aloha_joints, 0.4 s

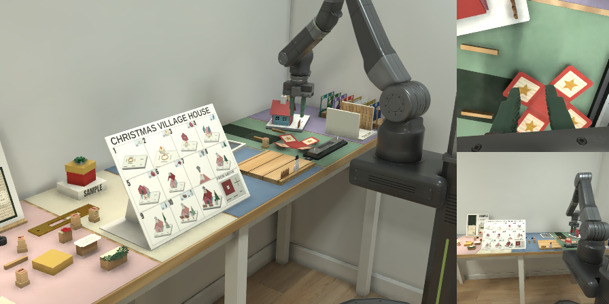R joints 10 44 89 0 47 65, 533 -146 955, 0 0 -100, -96 -27 0, 29. Torso joints 537. Base. Camera -585 1718 1580, 58 -74 -34, -78 -62 2
[0.167, 0.765, 1.561, -0.002, 0.815, 1.128, 0.26, 0.537, 0.000, 0.000, 0.000]

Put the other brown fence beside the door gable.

[-0.018, 0.678, 1.753, 0.006, 0.709, 1.356, 0.33, 0.537, 0.000, 0.000, 0.000]
